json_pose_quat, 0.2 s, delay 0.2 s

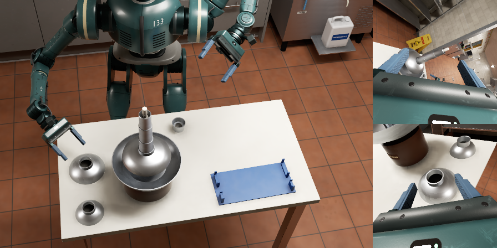R 478 -251 830, 54 70 -47, 79 -61 0, 85. L 392 262 1232, 82 -52 -25, -22 -69 69, 110. Base. Camera 1576 140 2470, -60 2 -80, -2 100 4
{"right": {"position": [0.478, -0.251, 0.830], "rotation": [0.227, -0.771, -0.377, -0.460], "gripper": 0.085}, "left": {"position": [0.392, 0.262, 1.232], "rotation": [0.385, 0.786, 0.093, 0.475], "gripper": 0.110}, "base": [0.000, 0.000, 0.000]}

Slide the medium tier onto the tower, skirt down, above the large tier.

{"right": {"position": [0.500, -0.217, 0.797], "gripper": 0.065}}
